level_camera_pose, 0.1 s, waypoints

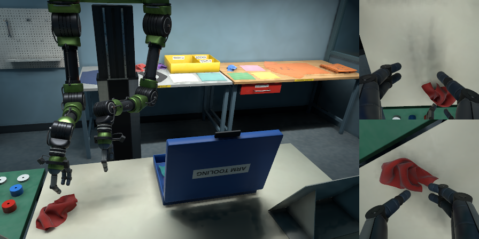R -461 751 867, -1 100 0, 12 0 99, 35, tips 0 -26 145, 12 26 146, -12 26 146. L -297 702 976, 0 100 0, 9 0 -100, 72, tips 0 45 145, 12 -44 146, -12 -44 147. Base. Camera 864, 1 44 90, 100 -3 0
R385688467499600500512500599035t500500500i500500500m500500500 L426676494500600500509500400072t500500500i500500500m500500500 B500500500

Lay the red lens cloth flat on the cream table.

R393698463499600500508500600014t500515495i500488497m500488497 L426675494500600500510500401072
